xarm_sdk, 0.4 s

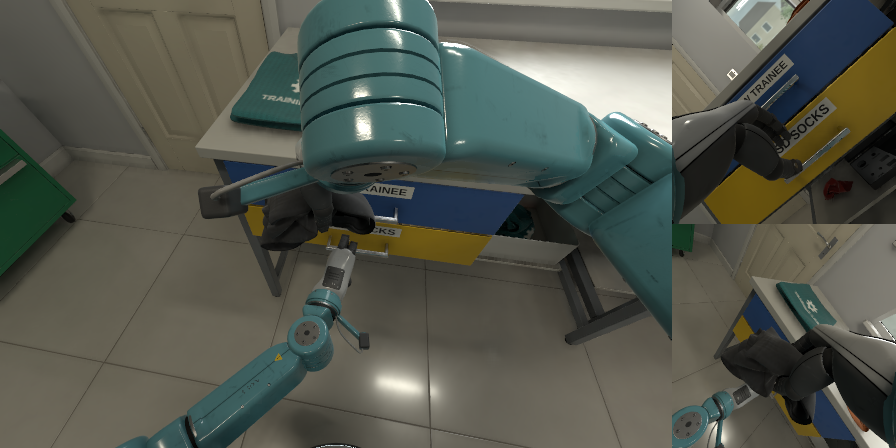R 468 19 881, -1 0 -100, 98 19 -1, 8, tips 16 30 125, 21 53 125, 4 53 126. L 568 -26 603, 68 -17 -72, -69 18 -70, 34, tips 15 -22 125, 21 -71 125, 4 -72 126. Base. Head 0 52. Camera 242 0 1147, 62 0 -79, 0 -100 0
right.set_servo_cartesian([468.1, 19.1, 881.3, -179.5, 0.0, 101.1])
right.set_gripper_position(67)
right.move_thumb(16.1, 30.3, 124.5)
right.move_index(21.5, 53.0, 125.2)
right.move_middle(4.0, 52.7, 125.7)
left.set_servo_cartesian([568.3, -26.4, 603.3, -135.8, 0.1, -104.4])
left.set_gripper_position(305)
left.move_thumb(15.3, -22.0, 124.7)
left.move_index(21.4, -71.1, 125.3)
left.move_middle(3.8, -71.7, 125.7)
base.move(0.0, 0.0, 0.0)
head.move(0.1, 52.0)

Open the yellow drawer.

right.set_servo_cartesian([468.1, 19.2, 881.3, -179.5, 0.0, 101.2])
right.set_gripper_position(0)
right.move_thumb(16.9, 51.3, 117.6)
right.move_index(20.1, 40.8, 119.9)
right.move_middle(4.4, 46.3, 122.7)
left.set_servo_cartesian([569.6, -31.0, 598.8, -135.1, 0.2, -103.8])
left.set_gripper_position(302)
left.move_thumb(15.3, -22.7, 124.4)
left.move_index(21.3, -70.5, 125.2)
left.move_middle(3.8, -71.9, 125.4)
base.move(0.1, 0.0, 0.0)
